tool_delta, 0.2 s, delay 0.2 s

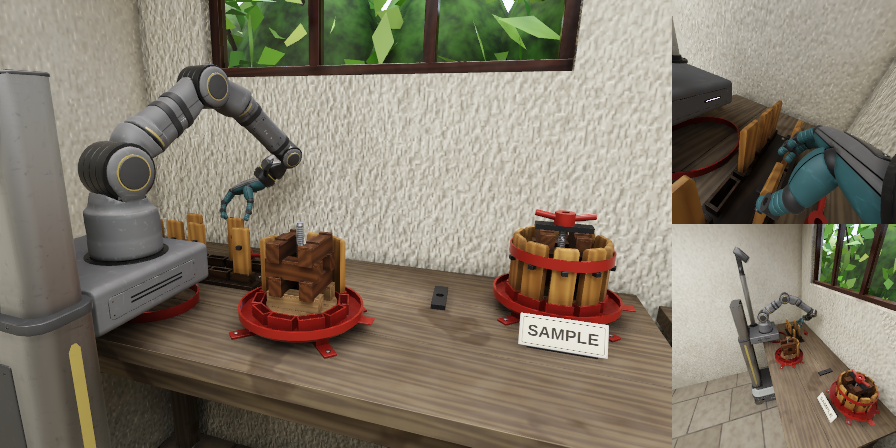R -266 286 1163, -17 87 -47, -94 0 35, 53, tips 12 6 105, 20 72 106, 6 72 105. Base. Camera 444, 0 26 97, 100 0 0

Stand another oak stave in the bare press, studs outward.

R493499513500500500488t500505500i500494500m500492500 B500500500
